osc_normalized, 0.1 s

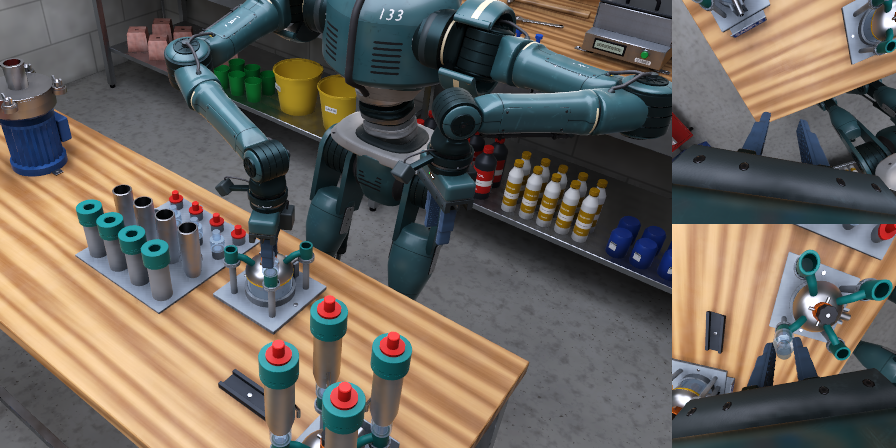R 454 42 162, 0 0 -100, -88 -48 0, 25. L 357 322 306, 0 0 -100, -62 -79 0, 38. Base. Camera 1140 658 949, -65 -45 -61, -59 81 4

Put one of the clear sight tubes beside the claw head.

[0.000, 0.000, 0.000, 0.000, 0.000, 0.000, 0.48, 0.000, 0.000, 0.000, 0.000, 0.000, 0.000, 0.31, 0.000, 0.000, 0.000]
